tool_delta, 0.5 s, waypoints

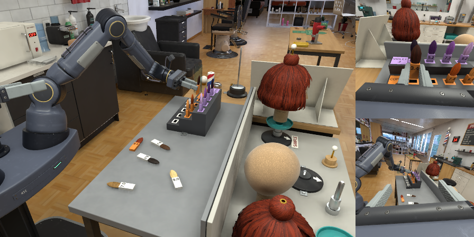R -326 201 525, 62 7 78, 77 -24 -59, 110. L 74 430 1095, 90 23 -38, -40 3 -92, 21. Base. Camera 559, -1 48 88, 100 2 0

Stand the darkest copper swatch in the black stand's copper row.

R500500500500500500500 L485498511505510495480 B500500500
